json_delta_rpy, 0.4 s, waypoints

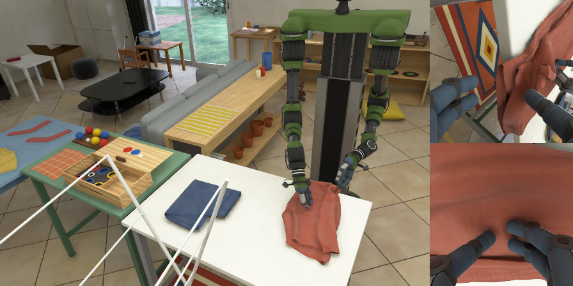R 618 75 804, 0 34 -94, -98 -20 -7, 12, tips 0 -15 145, 12 14 147, -12 14 146. L 391 158 805, 71 -25 -65, 62 -22 76, 51, tips 0 35 145, 12 -34 147, -12 -34 146. Base. Camera 1736 401 1852, -69 -50 -52, -54 84 -9

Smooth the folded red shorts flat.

{"right": {"position": {"x": -0.1, "y": 0.2, "z": -1.7}, "rotation": {"roll": 0.1, "pitch": 0.0, "yaw": 0.0}, "grip": 0.10, "thumb": {"thumb_x": 0.0, "thumb_y": 0.0, "thumb_z": 0.5}, "index": {"index_x": 0.0, "index_y": 0.9, "index_z": 0.8}, "middle": {"middle_x": 0.0, "middle_y": 0.4, "middle_z": 0.1}}, "left": {"position": {"x": 8.2, "y": -1.8, "z": -12.2}, "rotation": {"roll": -2.3, "pitch": -5.8, "yaw": 0.9}, "thumb": {"thumb_x": 0.0, "thumb_y": 0.5, "thumb_z": -0.2}, "index": {"index_x": 0.0, "index_y": 0.2, "index_z": -0.1}, "middle": {"middle_x": 0.0, "middle_y": -0.4, "middle_z": -0.1}}, "base": {"forward": -0.1, "left": 0.1, "turn_left": 0.0}}
